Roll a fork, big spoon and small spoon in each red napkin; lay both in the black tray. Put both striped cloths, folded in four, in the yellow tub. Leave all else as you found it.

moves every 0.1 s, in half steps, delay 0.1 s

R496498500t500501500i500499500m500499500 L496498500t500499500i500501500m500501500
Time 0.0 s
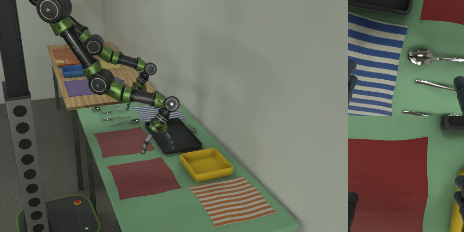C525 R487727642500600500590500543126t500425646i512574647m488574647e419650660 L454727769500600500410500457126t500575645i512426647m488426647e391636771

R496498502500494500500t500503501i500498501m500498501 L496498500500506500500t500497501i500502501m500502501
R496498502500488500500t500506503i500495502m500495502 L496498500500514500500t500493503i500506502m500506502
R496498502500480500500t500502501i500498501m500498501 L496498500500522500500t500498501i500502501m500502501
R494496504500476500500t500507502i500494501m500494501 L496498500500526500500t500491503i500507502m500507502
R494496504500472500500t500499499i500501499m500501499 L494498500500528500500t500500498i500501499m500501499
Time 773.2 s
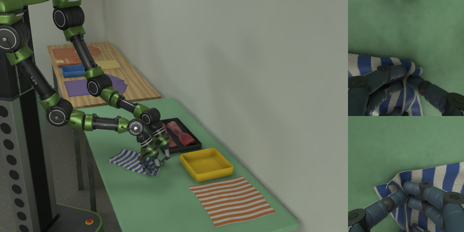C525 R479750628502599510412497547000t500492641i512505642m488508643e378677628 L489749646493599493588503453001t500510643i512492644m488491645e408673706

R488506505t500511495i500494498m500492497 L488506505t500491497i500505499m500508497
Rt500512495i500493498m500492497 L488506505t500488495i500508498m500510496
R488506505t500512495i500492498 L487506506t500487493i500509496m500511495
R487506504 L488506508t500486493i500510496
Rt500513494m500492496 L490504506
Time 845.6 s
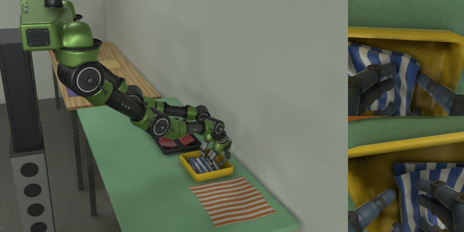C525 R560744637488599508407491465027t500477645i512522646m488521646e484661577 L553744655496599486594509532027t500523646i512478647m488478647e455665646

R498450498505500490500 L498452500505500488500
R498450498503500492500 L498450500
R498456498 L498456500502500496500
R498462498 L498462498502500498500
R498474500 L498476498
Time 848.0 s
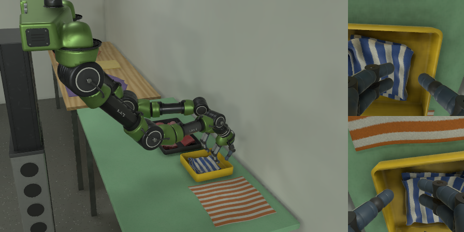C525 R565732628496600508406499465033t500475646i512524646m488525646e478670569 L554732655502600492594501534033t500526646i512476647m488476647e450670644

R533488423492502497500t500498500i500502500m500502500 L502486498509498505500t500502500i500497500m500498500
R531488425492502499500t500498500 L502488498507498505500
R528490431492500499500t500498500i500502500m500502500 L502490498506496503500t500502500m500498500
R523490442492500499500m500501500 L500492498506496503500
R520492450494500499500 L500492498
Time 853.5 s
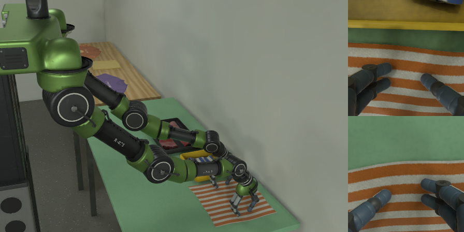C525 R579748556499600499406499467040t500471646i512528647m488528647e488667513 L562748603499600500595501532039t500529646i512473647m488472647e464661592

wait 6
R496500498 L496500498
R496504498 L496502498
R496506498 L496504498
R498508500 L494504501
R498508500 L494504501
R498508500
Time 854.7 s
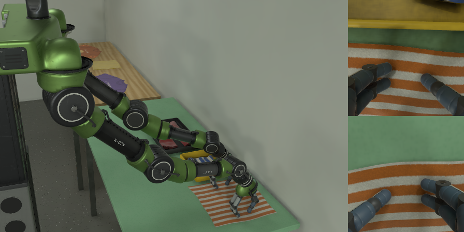C525 R579749556499600499406499467040t500471646i512528647m488528647e488666513 L562749603499600500595501532039t500529646i512473647m488472647e465660592

R496508498
L496502500
L496504500i500499500
R496506498i500499500 Lt500500499
hold
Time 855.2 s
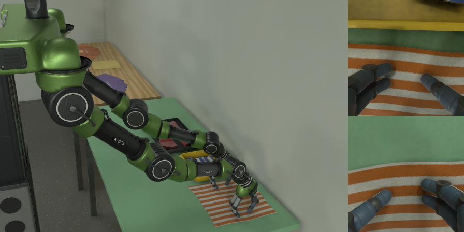C525 R579749556499600499406499467039t500472645i512528646m488528646e489665513 L562749603500600500595501532039t500529646i512473647m488472647e466659592

R496506498500500500500t500499500 L496504500i500499500
hold
hold
Rt500498501
Ri500499501m500500501
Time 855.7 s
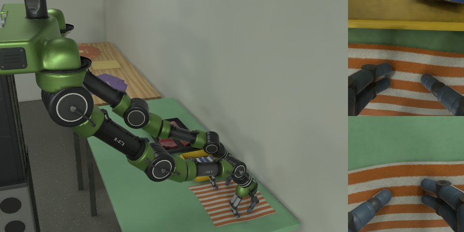C525 R579749556499600500406499467039t500471645i512528646m488528646e489665513 L562749603499600499595501532040t500529645i512472646m488472647e466658592

hold
Lm500501500
L496504500500500500500
R496506498500500502500 L496504500500500502500
L496506500498500504500
Ri500499500 Lt500500501
R496506498498500502500t500502499i500497499m500498499 L494504499t500499500i500501500m500502500
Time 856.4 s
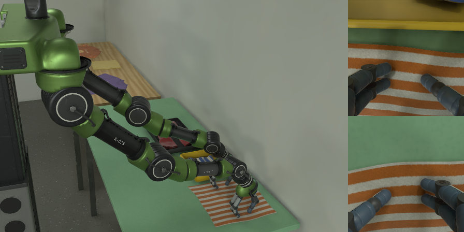C525 R579749556499600500406499467040t500471646i512528647m488528647e490665513 L562749603498600499595502532039t500528645i512472646m488472646e468656592

Rt500506499i500495499m500495499 L492504499t500493499i500508499m500507499
Rt500511497i500491498m500491498 Lt500486496i500513497m500513497
R494506499t500517495i500488497m500488497 Lt500482494i500515496m500515496
Rt500518494i500487496m500487496 Lt500484495i500513497m500513497
R496504498i500489497m500489497 Lt500492498
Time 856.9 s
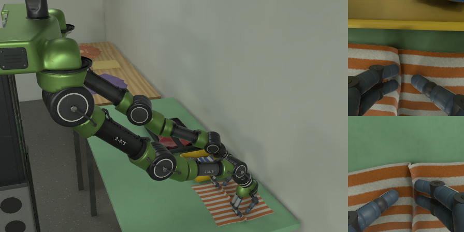C525 R579750556498600499406498467016t500484642i512518644m488518644e490665514 L562750603497600499595503532011t500513640i512485643m488485643e469655593

R496502498500500502500t500507499i500492499m500492499 Lt500497501i500505500m500505500
R496502498t500501501i500497500m500497500 L496498500500500502500t500513507i500490505m500489505
R496502498t500500502i500499501m500499501 L494500499t500512506i500491504m500491504
R498504498t500498503i500501502m500501502 Lt500511505i500490504m500490504
R498504500498500502500t500496503i500503503m500503503 L488506497498500502500t500509503i500493502m500494502
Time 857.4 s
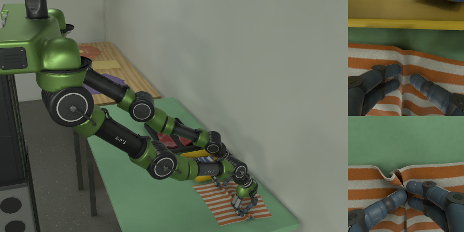C525 R579750556497600499406497467000t500492641i512509643m488509643e491664514 L562749603497600499595503532013t500514643i512484646m488484646e472651593

Lt500509503m500494502
Rt500496502 Lt500509503i500496502
R496508498t500496502 Lt500509503
R496508498500500500500i500503502m500503502 Lt500509503m500498501
Rt500495503 Lt500509503i500498501
Lt500510503
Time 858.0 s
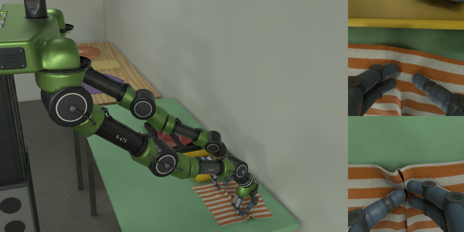C525 R579750556496600498406496467002t500490643i512510644m488510644e492662515 L562749603497600498595504532020t500517645i512481647m488479647e473648593

Li500499500m500500501
Lt500510503m500501500
Lt500510503
L492506501
Rt500496502i500502502m500502502 L492502501500500502500t500511503i500501499m500501499e484524500
R496510498498500504500t500498501i500501501m500501501 L492498501e476536498
Rt500503499i500497499m500498499 L492496501t500512503i500500499m500500499e472540499
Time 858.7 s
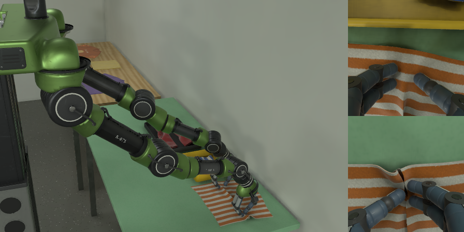C525 R579750556497600499406496467003t500490643i512510645m488510645e492662515 L562749603497600498595504532022t500520646i512481647m488481647e473649593

Rt500509496i500493497m500493497 L492496501t500512502i500498500m500498500
Rt500513494i500489496m500489496 L494496501t500508501
L496498500t500510500i500494500m500494500
R494506497500500502500 Lt500505499i500497500m500497500
Rt500511495 L500498498t500509499i500492500m500492500
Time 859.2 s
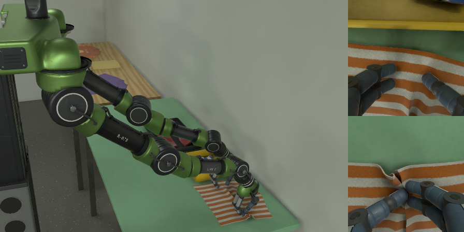C525 R579750556495600498406495467000t500494642i512508644m488508644e494660515 L562748603496600498595504532037t500532647i512477646m488477647e469655593

R494508497i500491497m500491497 Lt500506498i500494500m500494500
hold
Lt500498499
Lt500493500
Lt500493500
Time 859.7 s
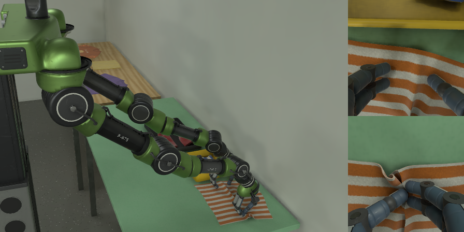C525 R579750556495600498406494467000t500494642i512508644m488508644e494660515 L562748603496600498595504532049t500537645i512471646m488471647e470653593

Lt500495500
hold
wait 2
R494506497e500502500 L498496500e498506500
Re496518498 Le488530499
Re489538495 Le478554498
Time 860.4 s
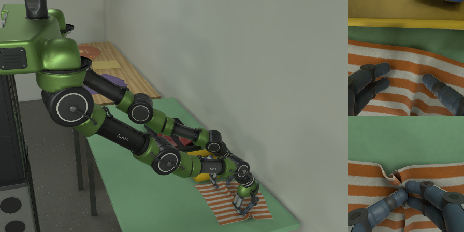C525 R579750556494600498406494467000t500494642i512507644m488508644e494660515 L562748603496600498595504532043t500531645i512471646m488471647e470653593

Rt500512494i500490496e485552493 Le472570499
Re485558491 Le474574499
Re487558493 L496498498e480566498
R494508497e491550495 Le486554499
Rm500491496e496534498 L498500498
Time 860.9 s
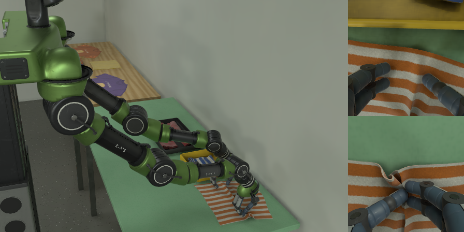C525 R579750556495600498406494467000t500494642i512507644m488507644e491670513 L562748603496600498595504532043t500531645i512471646m488471647e465666592

hold
hold
L498498500
hold
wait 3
R494506497e502506502 L498498500e502506500
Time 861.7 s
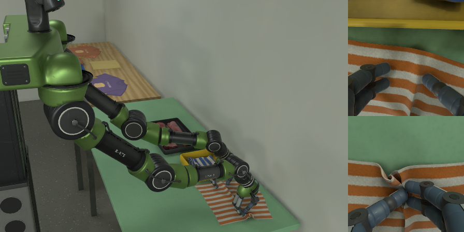C525 R579750556495600498406494467000t500494642i512507644m488507644e489675513 L562748603496600498595504532043t500531645i512471646m488471647e463671592

Re500518500 Le500518500
Re498532498 Le496532500
Re498538498 Le496540500
Re498538500 Le496540500
R496508498e500532500 L498500498e498534500
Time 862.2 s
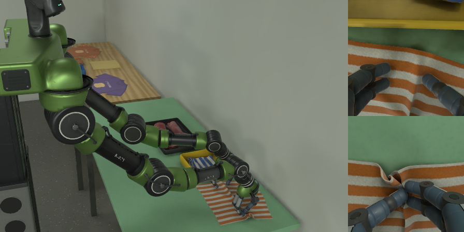C525 R579750556495600498406495467000t500494642i512507644m488507644e489680512 L562748603496600498595504532043t500531645i512471646m488471647e462676592

hold
L498498498
hold
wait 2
L500494500t500499500i500501500m500501500
L504490502500502498500t500495499i500503499m500504499
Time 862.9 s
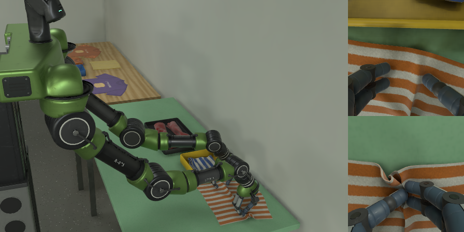C525 R579750556495600498406494467000t500494642i512507644m488507644e488684512 L562748603496600498595504532043t500531645i512471646m488471647e462681592

L510488503502504498500t500498500i500501500m500502500
L514490503502506498500t500500501m500499500
L518494502502506498500m500499500
L518500500500506498500t500501500m500499500
L516506500
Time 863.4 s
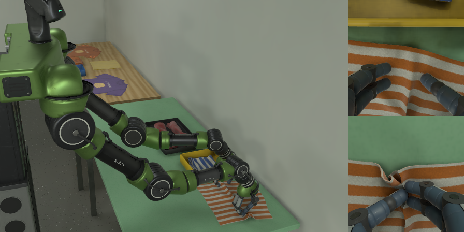C525 R579750556495600498406494467000t500494642i512507644m488507644e488684512 L564746604497600499595503530040t500529646i512472646m488472646e463679592

L510508499
L504508500
hold
hold
hold
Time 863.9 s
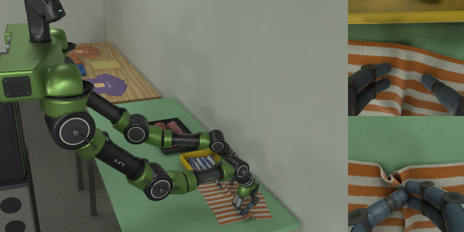C525 R579750556495600498406494467000t500494642i512507644m488507644e488684512 L567748603497600499596503528040t500529645i512472646m488472646e466676592

hold
hold
L500500500
hold
L500500500
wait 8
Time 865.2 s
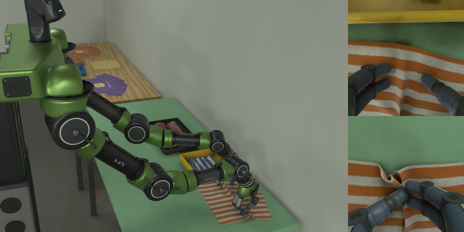C525 R579750556495600498406494467000t500494642i512507644m488507644e488684512 L567748604498600499596503528040t500529645i512472646m488472646e466676592

L498500500
L498502500
L498504500
L498506500
L498506500
L498508498
hold
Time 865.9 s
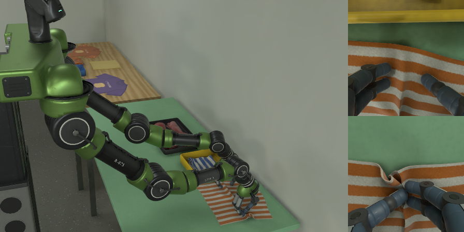C525 R579750556495600498406494467000t500494642i512507644m488507644e488684512 L567749604498600499596503528040t500529645i512472646m488472646e467675593

L496506498
hold
Lt500502501
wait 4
L496506498500500500500t500499500i500501500m500501500
Lt500494499i500505499m500505499
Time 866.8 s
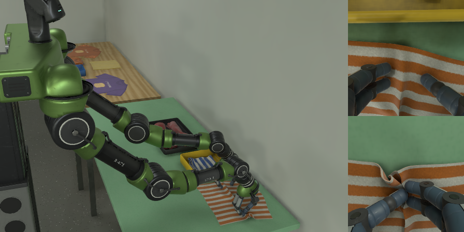C525 R579750556495600498406494467000t500494642i512507644m488507644e488684512 L567749604498600499596502528039t500528645i512472646m488472646e467675592

Lt500499500i500501500m500501500
Lt500494499i500505499m500505499
L494506499t500488497i500509498m500509498
Lt500482494i500514496m500513496
L496506498t500484495i500513497m500513497
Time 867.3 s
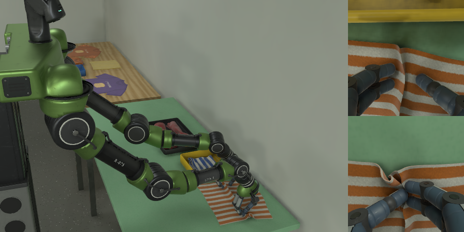C525 R579750556495600498406494467000t500494642i512507644m488507644e488684512 L567750604499600499596501528022t500519643i512480645m488480645e466676592

L498504500500500502500t500492498i500508499m500508499
hold
L498502500t500502502i500500501m500501501
L498504500t500503503i500499502m500499502
L498506500500500502500t500505503i500497502m500498502
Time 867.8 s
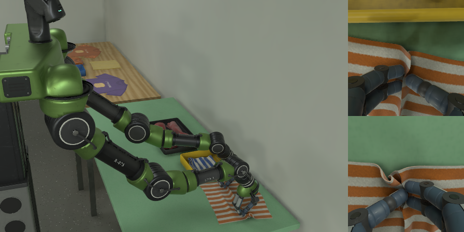C525 R579750556495600498406494467000t500494642i512507644m488507644e488684512 L567750604498600499596502528002t500509641i512489643m488489643e467675592

Lt500500501i500500501m500500501
L496506498498500502500m500501501
L496506498498500502500t500495499i500504500m500504500
L496506500498500504500t500492497i500507498m500507498
Lt500490496i500508497m500509497
